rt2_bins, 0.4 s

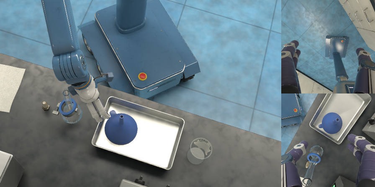R 570 -483 202, 13 23 -96, 98 -16 9, 92, tips 0 -56 146, 12 52 148, -12 54 147. L 547 225 391, 0 0 -100, 0 -100 0, 126, tips 0 75 145, 12 -74 147, -12 -74 147. Camera 1007 -639 1295, -34 24 -91, 46 89 6

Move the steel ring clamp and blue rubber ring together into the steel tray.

0 84 69 136 174 117 102 24 128 125 127 128 130 128 128 129 128 128 128 128 128 128 128 0 128 128 128 128 128 128 128 128 128
